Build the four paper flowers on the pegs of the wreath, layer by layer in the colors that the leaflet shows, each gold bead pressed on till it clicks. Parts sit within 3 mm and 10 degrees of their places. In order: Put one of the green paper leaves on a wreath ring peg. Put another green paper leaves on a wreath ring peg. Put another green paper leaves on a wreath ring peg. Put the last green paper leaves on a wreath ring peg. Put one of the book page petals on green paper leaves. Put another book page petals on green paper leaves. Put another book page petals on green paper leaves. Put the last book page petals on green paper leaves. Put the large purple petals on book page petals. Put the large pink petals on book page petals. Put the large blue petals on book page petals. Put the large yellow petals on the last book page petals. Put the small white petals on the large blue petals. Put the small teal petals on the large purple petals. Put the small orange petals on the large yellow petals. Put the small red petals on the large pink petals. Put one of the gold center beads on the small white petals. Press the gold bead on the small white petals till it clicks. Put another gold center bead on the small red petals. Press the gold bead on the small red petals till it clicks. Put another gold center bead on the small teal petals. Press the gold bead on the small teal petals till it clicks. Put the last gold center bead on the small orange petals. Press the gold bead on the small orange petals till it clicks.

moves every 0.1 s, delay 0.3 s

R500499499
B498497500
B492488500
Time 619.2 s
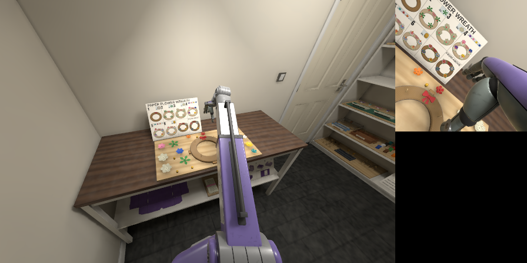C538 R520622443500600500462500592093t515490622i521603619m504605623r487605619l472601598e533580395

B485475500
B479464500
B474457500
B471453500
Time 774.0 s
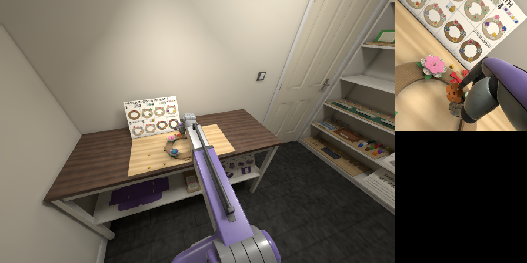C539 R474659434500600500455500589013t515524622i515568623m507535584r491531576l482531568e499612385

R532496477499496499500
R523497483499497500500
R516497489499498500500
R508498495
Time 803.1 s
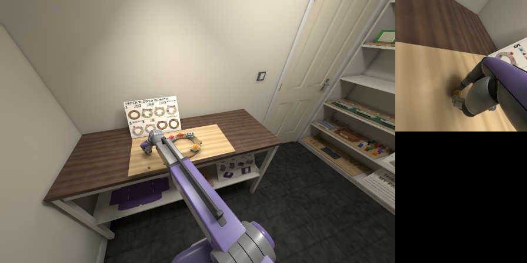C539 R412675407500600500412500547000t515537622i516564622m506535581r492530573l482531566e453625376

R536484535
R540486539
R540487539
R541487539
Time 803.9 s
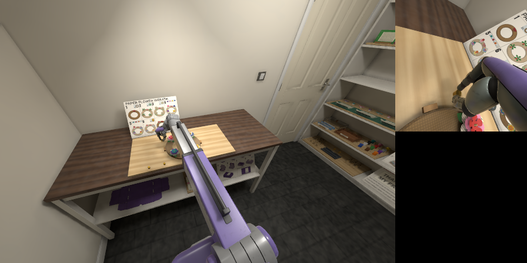C539 R438662432500600500412500547000t515537622i516563622m506535581r492530573l482531566e474614400

R516495514
R508497506
hold
hold
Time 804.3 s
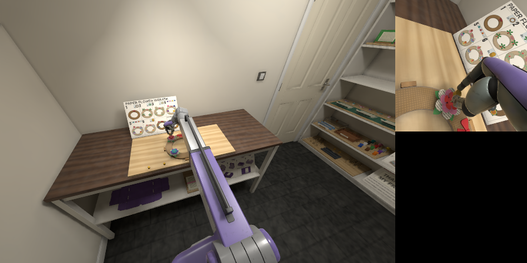C539 R447659442500600500412500547000t515537622i516563622m506535581r492530573l482531566e482612408

hold
R500507500501500501500
R500515500502500503500
R501515499
R501509499
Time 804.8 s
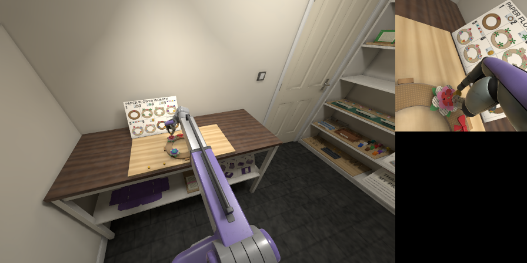C539 R448659443500600500412500547000t515537622i516563622m506535581r492530573l482531566e482612409

R501505499500500501500
R501504499
R501503499
R501503499
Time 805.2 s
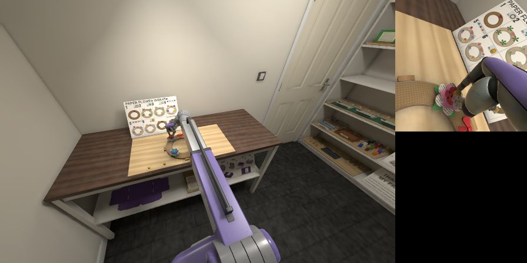C539 R448665443497600502412497547000t515537622i516563622m506535581r492530573l482531566e483617408

hold
hold
hold
Rt500501500
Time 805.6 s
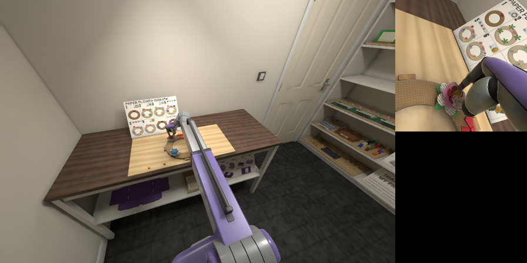C539 R448667443496600502412496547000t515537622i516563622m506535581r492530573l482531566e483619408

Rt500501500i500501500r500500501
Rt500499500r500500501
Rr500500499
Rt500498500i500501500r500500499
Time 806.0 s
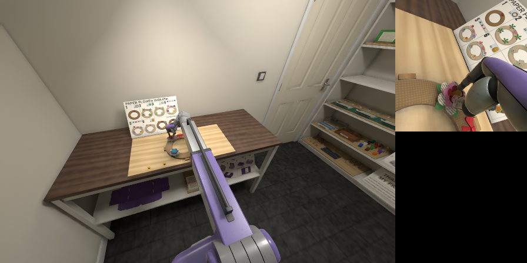C539 R448667443497600502412496547000t515537622i516564622m506535581r492530573l482531566e483619408

Ri500502500
Rt500494500i499505500m500500501r500500501l500500501
Rt500493500i499504500m500501503r499501502l500501502
Ri499501500m500501504r499501503
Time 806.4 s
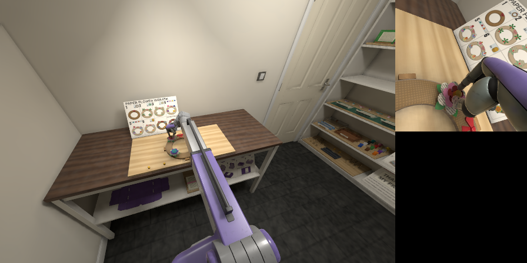C539 R448667443497600502412496547000t515535622i515565623m506535581r492530574l482531566e483619408

Rt500496500m500501503l500501502
Ri500499500m500501502r500500502l500501502
Rm500501502r500500501l500501502
hold
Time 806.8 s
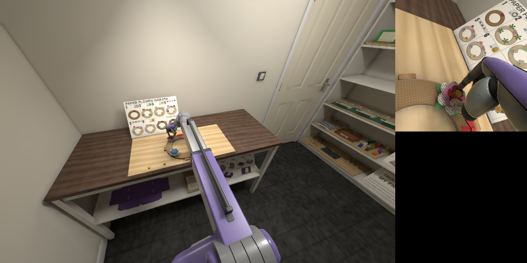C539 R448667443497600502412496547008t515529622i515568623m506536585r491531577l482532568e483619408

Rm500500501
R501496500
R501493500
R501491499
R502490498
R505492497500500499500
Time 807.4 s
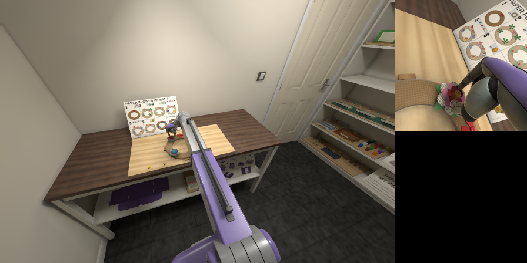C539 R448666443497600502412496547009t515528622i515567623m506536587r491531578l482532570e483618408

R509496495499500497500
R510499494498500497500
R508500495
R504502497
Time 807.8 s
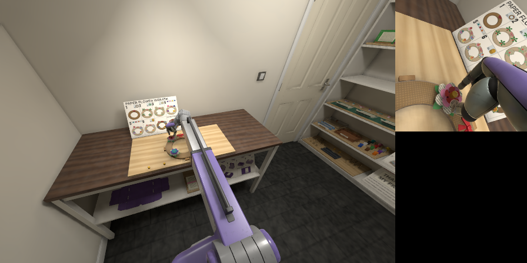C539 R449663442498600501412498547009t515528622i515567623m506536587r491531578l482532570e484615407

R502504499
R501506500
R501507500
R501509499
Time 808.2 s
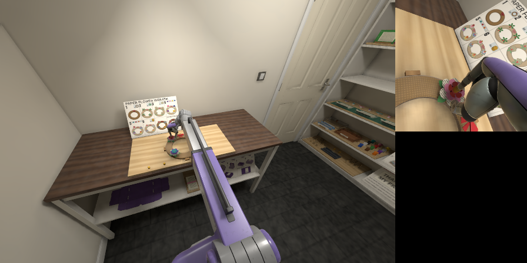C539 R451664441500600500412500547009t515528622i515568623m506536587r491531578l482532570e485616407

R501510499
R502510499
R502510500i500498500
R501510500
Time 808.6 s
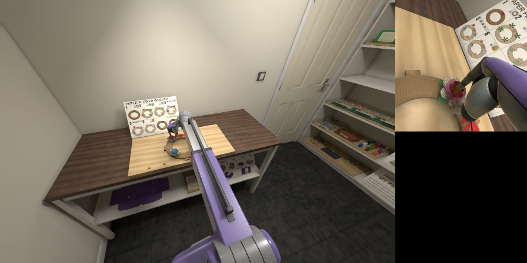C539 R454662442499600501411498546010t515528622i515569623m506536587r491531578l482532570e489614409

R501510500i501497500
Ri501497500
R501509500i501497500
R501504500i501496500
R500498498
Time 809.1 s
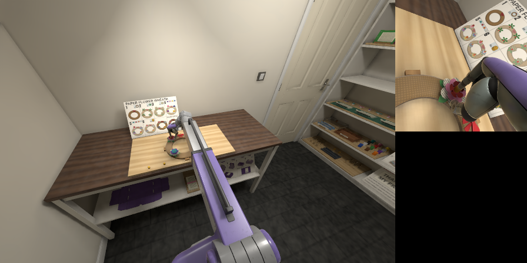C539 R454662443498600501411498546010t515528622i515569623m506536587r491531578l482532570e489614409

R497491490
R492485481
R485489468i499500500
R480498459i499502500
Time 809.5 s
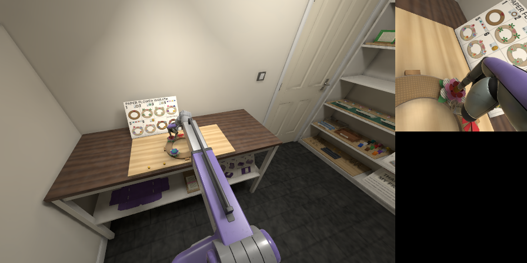C539 R454661442499600500411499546009t515528622i515567623m506536587r491531578l482532570e488612407

R477506454
R477508453
R477508454
R477507454
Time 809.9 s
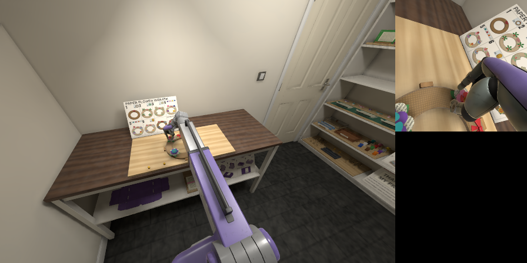C539 R444662427500600500412500547009t515527622i515566623m506536587r491531578l482532570e479614391

R477507453
R477507453
R477508454
R477508455
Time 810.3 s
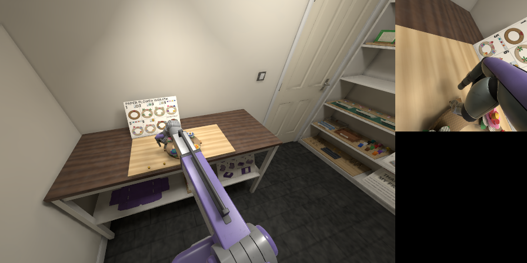C539 R434666408500600500412500547009t515527622i515567623m506536587r491531578l482532570e471618374

R480507460
R484505466
R488504475
R493502484
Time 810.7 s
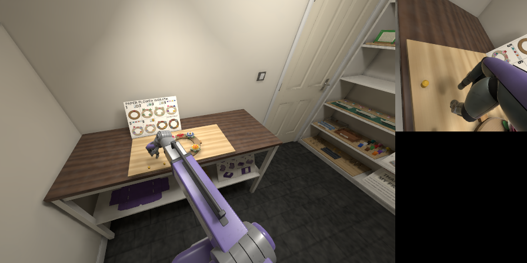C539 R424669389500600500412500547009t515527622i515567623m506536587r491531578l482532570e464620357

R497501492
hold
hold
hold
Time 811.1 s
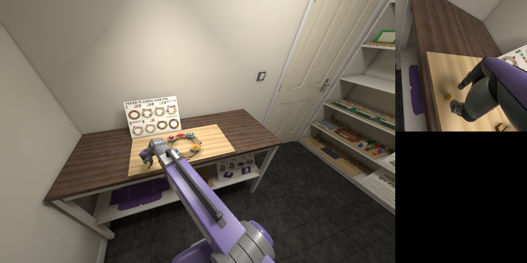C539 R423668382500600500411500546009t515527622i515567623m506536587r491531578l482532570e465618352

hold
R501505500
R501510500
R501513500
R502512500
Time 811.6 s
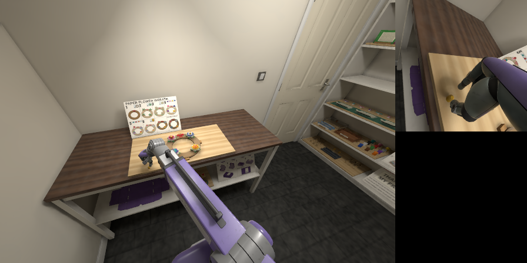C539 R420671380500600500412500547009t515527622i515567623m506536587r491531578l482532570e462622351

R502509499
R501507499
hold
hold
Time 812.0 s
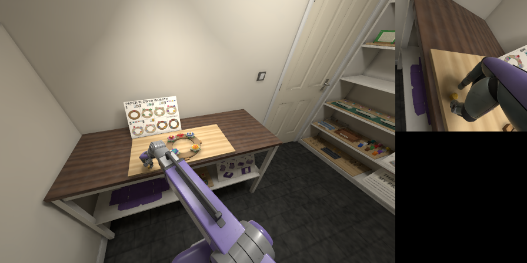C539 R420676380500600500412500547009t515527622i515567623m506536587r491531578l482532570e462626351

hold
Rt500502500i500497500
Rt501505500i501494499
hold
Rt500505500
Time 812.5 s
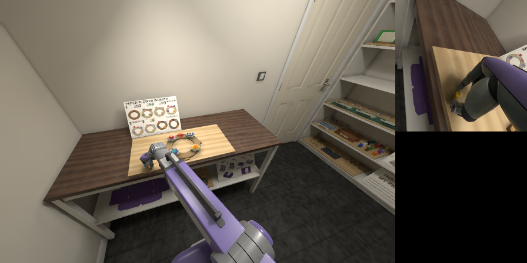C539 R420678380500600500412500547009t515528622i515567623m506536587r491531578l482532570e462627351

Rt500504500i500502500
Rt500504500
Rt500504500
Rt500504500i500503501
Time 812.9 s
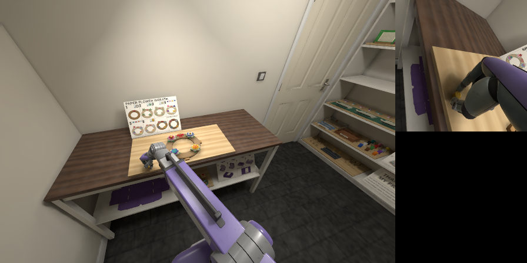C539 R420678380500600500412500547001t515533622i516562622m506536587r491531578l482532570e462627351

Rt499504500i499504501
Rt500505500i499506501
hold
Rt500505500
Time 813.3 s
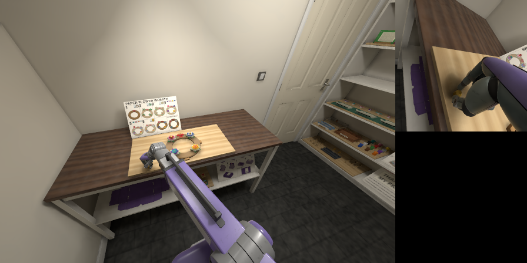C539 R420678380500600500412500547000t515538622i516566623m506536587r491531578l482532570e462627351

Rt500502499i500495500
Rt500503498i501493499m500498497r500500498l501499499
Rt500504499i501495499m500499500r500501500l501500501
Rt500501499i500499500
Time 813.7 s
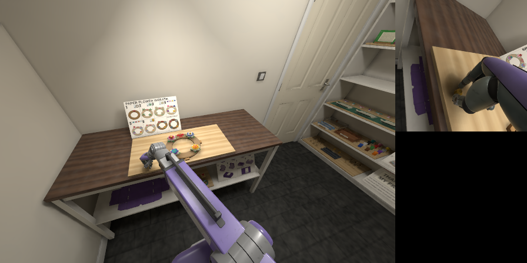C539 R420678380500600500412500547000t515540623i515569623m506537587r491531578l482532570e462627351

Rt500503499i500498500m500499499r500499499l501500500
Rm500499496r500499497l501500498
Rm500498496r500499496
Rt500504499m500498496r500499496l500500498
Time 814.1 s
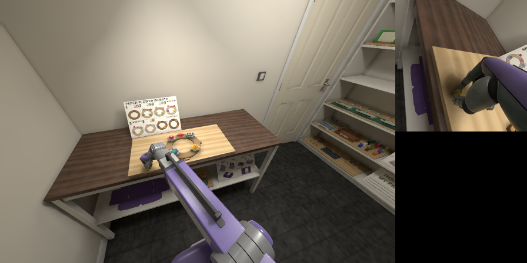C539 R420678380500600500412500547000t515539622i515566623m506536587r491532578l482532570e462627351

hold
Rr500499497
R501496500l501500499
R502490500
R506483503
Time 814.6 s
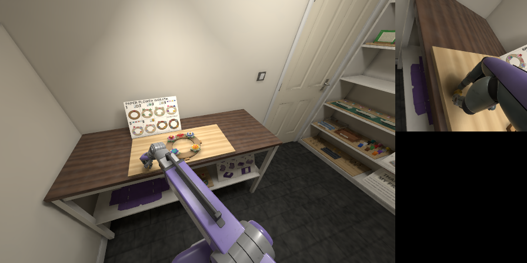C539 R420678380500600500412500547000t515540622i515566623m506535584r492530574l482532567e462627351

R512477507
R523476514
R534480522
R542484527
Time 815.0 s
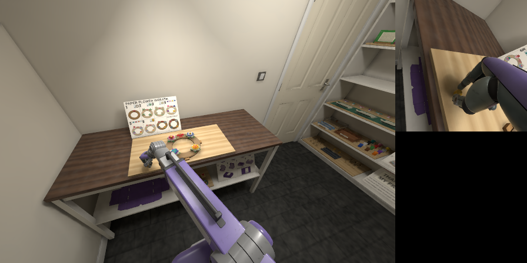C539 R421673381500600500412500547000t515540622i515566623m506535583r492530573l482532566e463623352

R544487529
R544488529500500499500
R544488529
R542488527
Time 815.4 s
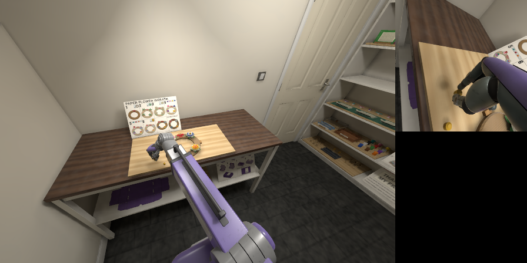C539 R438662391499600500411500546000t515540622i515566623m506535583r492530573l482532565e479614361

R537489524
R529491519
R521494513
R513496507
